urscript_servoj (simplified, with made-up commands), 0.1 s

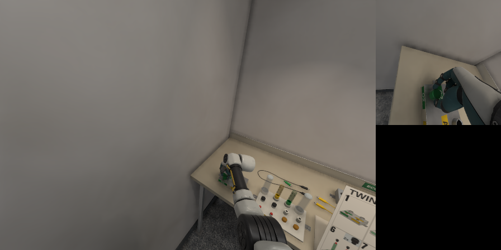R joints 49 -6 43 11 -58 -25, 676 -130 56, 0 0 -100, 91 42 0, 8, tips 6 29 125, 25 61 125, 7 45 70, -10 41 63, -22 40 56. Torso joints 439. Base. Camera 84 10 719, 86 12 -49, 14 -99 0
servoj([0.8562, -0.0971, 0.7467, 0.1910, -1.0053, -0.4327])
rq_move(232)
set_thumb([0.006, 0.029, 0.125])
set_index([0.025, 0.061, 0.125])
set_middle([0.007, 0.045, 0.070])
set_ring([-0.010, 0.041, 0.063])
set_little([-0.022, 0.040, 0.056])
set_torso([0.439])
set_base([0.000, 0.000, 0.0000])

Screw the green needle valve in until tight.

servoj([0.8543, -0.0979, 0.7493, 0.1897, -1.0062, -0.4312])
rq_move(255)
set_thumb([0.018, 0.043, 0.121])
set_index([0.018, 0.049, 0.120])
set_middle([0.007, 0.044, 0.069])
set_little([-0.021, 0.040, 0.056])
set_base([0.000, 0.000, -0.0001])
